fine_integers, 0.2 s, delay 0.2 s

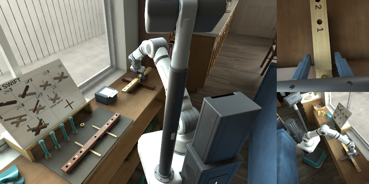R 756 36 59, 28 -27 -92, -70 -72 0, 50. Base. Camera -459 363 773, 80 -20 -57, -25 -97 -1
75623,3561,5872,27277,-11031,5452,4961,0,0,0

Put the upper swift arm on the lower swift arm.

74186,4670,12437,27863,-9882,5594,4961,-12,-1,4
